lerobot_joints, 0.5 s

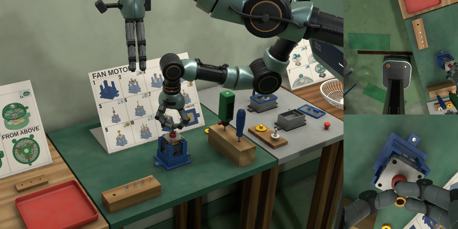R joints 14 11 91 7 -107 33, 482 -323 138, -3 -7 -100, 83 -56 2, 3, tips 0 -13 130, 12 3 128, -12 11 131. L joints 95 -23 21 2 -115 115, 638 -15 546, 0 -1 -100, 1 -100 1, 126, tips 0 75 145, 12 -74 147, -12 -74 147. Torso joints 909. Base. Camera 744 1022 964, -17 -85 -49, -98 18 1
{"right_j1.pos": 13.7, "right_j2.pos": 11.1, "right_j3.pos": 91.4, "right_j4.pos": 6.6, "right_j5.pos": -106.7, "right_j6.pos": 33.1, "right_grip.pos": 2, "right_thumb_x.pos": 0.0, "right_thumb_y.pos": -13.0, "right_thumb_z.pos": 130.1, "right_index_x.pos": 11.5, "right_index_y.pos": 2.6, "right_index_z.pos": 128.0, "right_middle_x.pos": -11.5, "right_middle_y.pos": 11.2, "right_middle_z.pos": 131.4, "left_j1.pos": 94.8, "left_j2.pos": -23.5, "left_j3.pos": 21.2, "left_j4.pos": 2.3, "left_j5.pos": -115.0, "left_j6.pos": 115.1, "left_grip.pos": 100, "left_thumb_x.pos": 0.0, "left_thumb_y.pos": 75.1, "left_thumb_z.pos": 145.5, "left_index_x.pos": 11.5, "left_index_y.pos": -74.0, "left_index_z.pos": 146.6, "left_middle_x.pos": -11.5, "left_middle_y.pos": -74.0, "left_middle_z.pos": 146.5, "t1.pos": 909.1, "forward.pos": 0.0, "left.pos": 0.0, "turn_left.pos": 0.0}

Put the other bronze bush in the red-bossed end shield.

{"right_j1.pos": 13.1, "right_j2.pos": 10.6, "right_j3.pos": 88.5, "right_j4.pos": 6.0, "right_j5.pos": -103.2, "right_j6.pos": 32.8, "right_grip.pos": 0, "right_thumb_x.pos": 0.0, "right_thumb_y.pos": -6.9, "right_thumb_z.pos": 126.5, "right_index_x.pos": 11.5, "right_index_y.pos": 3.0, "right_index_z.pos": 128.0, "right_middle_x.pos": -11.5, "right_middle_y.pos": 1.3, "right_middle_z.pos": 125.5, "left_j1.pos": 94.8, "left_j2.pos": -23.5, "left_j3.pos": 21.1, "left_j4.pos": 2.4, "left_j5.pos": -115.0, "left_j6.pos": 115.1, "left_grip.pos": 100, "left_thumb_x.pos": 0.0, "left_thumb_y.pos": 75.1, "left_thumb_z.pos": 145.4, "left_index_x.pos": 11.5, "left_index_y.pos": -74.1, "left_index_z.pos": 146.5, "left_middle_x.pos": -11.5, "left_middle_y.pos": -74.1, "left_middle_z.pos": 146.5, "t1.pos": 909.1, "forward.pos": 0.0, "left.pos": 0.0, "turn_left.pos": 0.0}
